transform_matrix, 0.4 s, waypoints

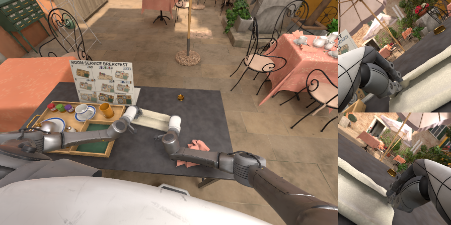R 564 98 848, 50 2 -87, 86 3 50, 0, tips 18 45 133, 26 56 135, 6 53 134, -11 47 60. L 567 343 848, 50 -2 -87, -87 2 -50, 0, tips 17 -44 135, 27 -55 135, 7 -52 134, -12 -46 60. Base. Head 14 54. Camera 125 21 1577, 56 14 -81, 25 -97 0
right matrix: -0.039 0.865 0.500 0.564 0.999 0.035 0.017 0.098 -0.003 0.501 -0.866 0.848; gripper: 0.000; thumb: 0.018 0.045 0.133; index: 0.026 0.056 0.135; middle: 0.006 0.053 0.134; ring: -0.011 0.047 0.060
left matrix: -0.028 -0.868 0.496 0.567 -1.000 0.023 -0.015 0.343 0.002 -0.496 -0.868 0.848; gripper: 0.000; thumb: 0.017 -0.044 0.135; index: 0.027 -0.055 0.135; middle: 0.007 -0.052 0.134; ring: -0.012 -0.046 0.060
base: 0.000 0.000 0.000
head: 0.251 0.949

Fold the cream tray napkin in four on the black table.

right matrix: -0.039 0.865 0.501 0.570 0.999 0.035 0.017 0.099 -0.002 0.501 -0.865 0.849; thumb: 0.020 0.064 0.125; index: 0.023 0.046 0.131; middle: 0.006 0.045 0.129; ring: -0.011 0.046 0.061
left matrix: -0.027 -0.867 0.497 0.571 -1.000 0.024 -0.014 0.343 0.000 -0.497 -0.868 0.849; thumb: 0.022 -0.082 0.114; index: 0.021 -0.038 0.127; middle: 0.005 -0.035 0.124
